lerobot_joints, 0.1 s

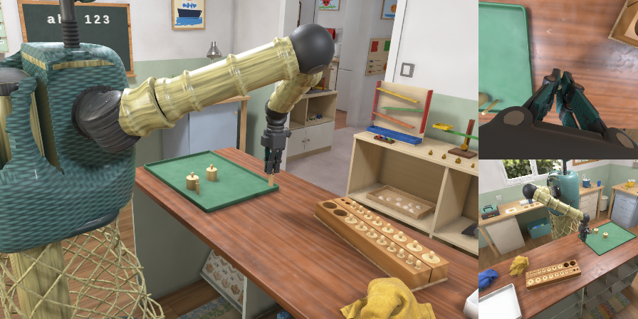R joints 121 38 44 113 -74 -59 73, 663 -178 167, -2 0 -100, -21 -98 0, 6. Torso joints 695. Base. Camera -284 -1191 727, 57 74 -36, 80 -60 3
{"j1.pos": 120.6, "j2.pos": 38.1, "j3.pos": 43.9, "j4.pos": 113.3, "j5.pos": -74.2, "j6.pos": -58.8, "j7.pos": 72.6, "grip.pos": 5, "t1.pos": 695.0, "forward.pos": 0.0, "left.pos": 0.0, "turn_left.pos": 0.0}

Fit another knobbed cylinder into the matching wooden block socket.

{"j1.pos": 119.8, "j2.pos": 40.0, "j3.pos": 43.5, "j4.pos": 108.7, "j5.pos": -73.6, "j6.pos": -60.3, "j7.pos": 66.6, "grip.pos": 0, "t1.pos": 695.7, "forward.pos": 0.0, "left.pos": 0.0, "turn_left.pos": 0.0}
